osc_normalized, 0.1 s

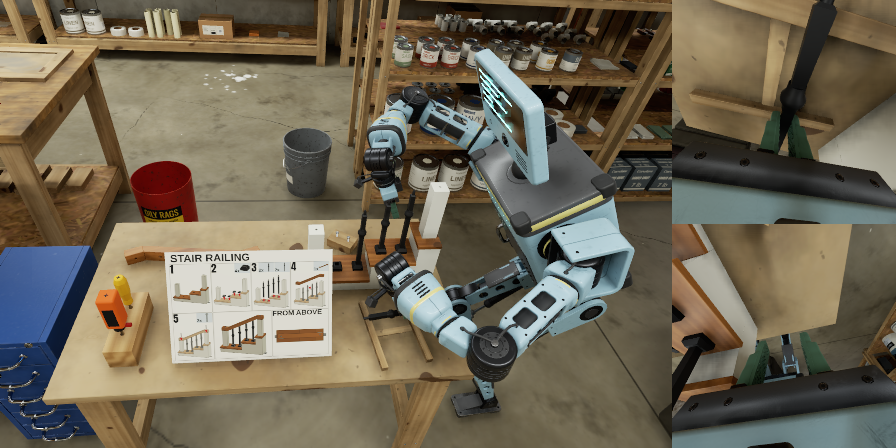R 437 -157 169, -37 0 -93, -1 -100 0, 44. L 451 163 48, -34 -4 -94, 14 -99 -1, 12. Base. Camera 800 910 1058, -12 -74 -66, -99 11 7

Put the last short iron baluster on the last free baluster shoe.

[0.000, 0.000, 0.000, 0.000, 0.000, 0.000, 0.20, -0.108, 0.074, 0.071, 0.000, 0.000, 0.000, 0.99, 0.000, 0.000, 0.000]
